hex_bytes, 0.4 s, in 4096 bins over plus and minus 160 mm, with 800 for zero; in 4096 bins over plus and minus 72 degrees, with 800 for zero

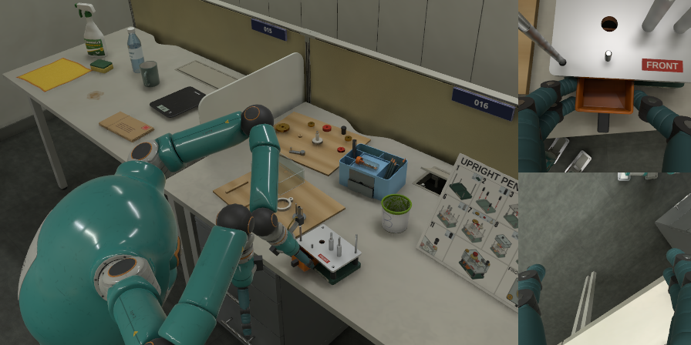R -98 970 843, 0 100 0, -6 0 100, 126, tips 0 -75 146, 12 74 147, -12 74 147. L 37 1150 1154, 41 86 31, 60 1 -80, 55, tips 0 37 146, 12 -35 147, -12 -36 147. Base. Camera 1196, -4 59 81, 100 7 0

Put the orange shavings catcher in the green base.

8008008008008008000008008008008008008008008008008008008008008008007D180087480480079E8038007A1802800800800
